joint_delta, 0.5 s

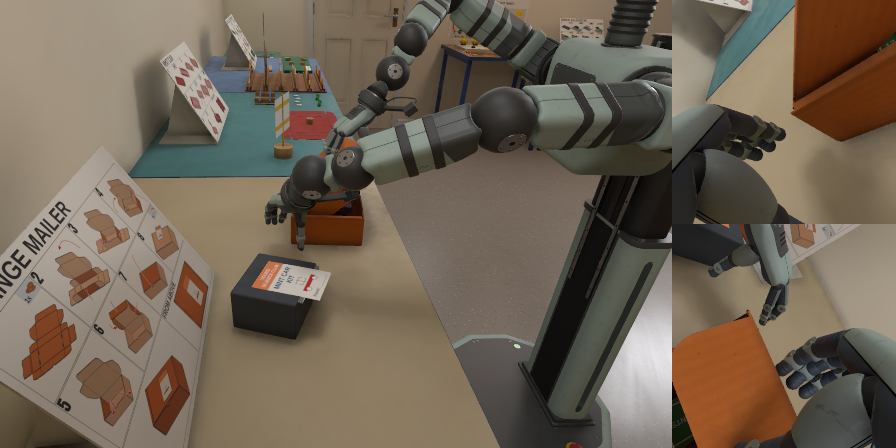R joints 122 18 55 100 42 6 -29, 552 -37 968, 0 0 -100, 93 38 0, 56, tips 13 5 104, 18 73 105, 3 73 105, -10 73 102. L joints 95 10 30 40 -12 -40 -65, 678 95 866, 6 -7 -100, -46 88 -9, 81, tips 13 11 103, 18 -88 105, 3 -89 105, -11 -90 102. Torso joints 719. Base. Camera 649 845 1318, -7 -86 -50, -100 6 4

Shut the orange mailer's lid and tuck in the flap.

R498499498499499500500483t500505501i500495500m500499500r500496500 L500500500499500499500499t500500500i500499500m500500500r500500500 B500500500
